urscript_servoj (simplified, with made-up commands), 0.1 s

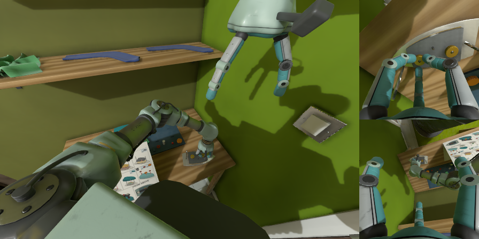R joints 160 -2 -133 83 -43 98 108, 383 24 619, 0 0 -100, 0 100 0, 142, tips 0 -82 147, 71 41 147, -71 41 147. L joints 75 12 -114 72 103 -70 38, 521 62 48, 0 0 -100, -69 72 0, 22, tips 0 16 147, 13 -8 147, -22 -14 149. Torso joints 462. Base. Camera 100 35 746, 65 30 -70, 42 -91 0
right: servoj([2.7902, -0.0407, -2.3138, 1.4434, -0.7582, 1.7162, 1.8845])
right: rq_move(0)
right: set_thumb([0.000, -0.082, 0.147])
right: set_index([0.071, 0.041, 0.147])
right: set_middle([-0.071, 0.041, 0.147])
left: servoj([1.3139, 0.2099, -1.9932, 1.2538, 1.7967, -1.2267, 0.6618])
left: rq_move(215)
left: set_thumb([0.000, 0.016, 0.147])
left: set_index([0.013, -0.008, 0.147])
left: set_middle([-0.022, -0.014, 0.149])
set_torso([0.462])
set_base([0.000, 0.000, 0.0000])

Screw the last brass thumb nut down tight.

right: servoj([2.7885, -0.0419, -2.3148, 1.4381, -0.7600, 1.7208, 1.8807])
left: servoj([1.2930, 0.2174, -1.9514, 1.2528, 1.7713, -1.2619, 0.0183])
left: rq_move(216)
left: set_thumb([0.000, 0.015, 0.147])
left: set_index([0.013, -0.007, 0.147])
set_base([0.000, 0.000, -0.0002])
